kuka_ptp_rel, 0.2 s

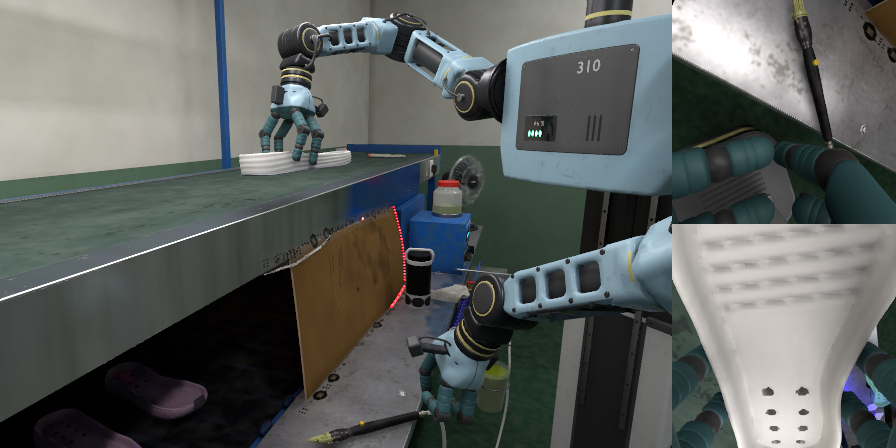R joints -7 122 7 111 -55 65 85, 448 -343 1167, 19 17 -97, -43 90 8, 77, tips 19 -45 131, 19 48 131, -19 42 131, -19 -41 131. L joints 63 30 -116 107 -145 34 -2, 331 -17 814, 14 -49 -86, -29 -85 43, 0, tips 1 0 132, 19 -13 106, -19 -13 105, -19 12 106. Torso joints 799. Camera 718 503 1220, -39 -90 -21, -92 40 0

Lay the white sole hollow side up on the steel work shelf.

R: PTP_REL {A1 9.68, A2 -4.79, A3 -6.33, A4 6.93, A5 -0.04, A6 2.52, A7 -3.30}
R: GRIP(62.9)
L: PTP_REL {A1 0.04, A2 -0.03, A3 -0.03, A4 -0.09, A5 0.12, A6 -0.07, A7 -0.07}
